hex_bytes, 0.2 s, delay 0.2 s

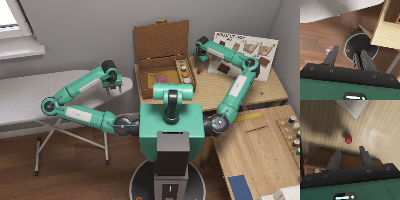R 307 1530 1382, 0 100 0, 55 0 -83, 50. L -248 1375 1042, 0 100 0, 99 -1 16, 60. Base. Camera 2430, -2 82 58, 100 3 0

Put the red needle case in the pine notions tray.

83B7F68EB80C80D8038C7800800800800800800755800800800
